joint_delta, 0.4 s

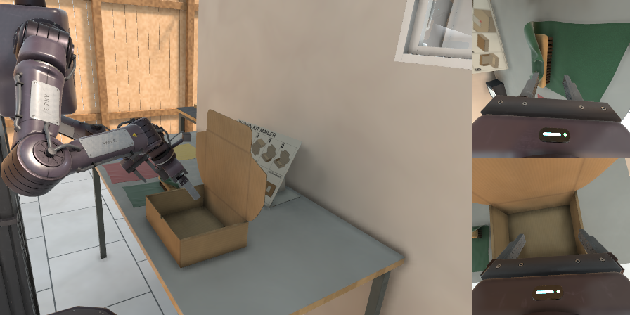R joints -16 52 -16 129 -32 -59 80, 416 -227 1005, 56 0 -83, 0 -100 0, 110. L joints -24 27 -27 111 18 -46 -67, 398 183 884, 60 1 -80, -80 0 -60, 50. Torso joints 905. Base. Camera 74 -1120 1461, 46 82 -34, 88 -47 6

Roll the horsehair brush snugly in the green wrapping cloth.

R499500500501500500500500 L506491530527440419519501 B500500500
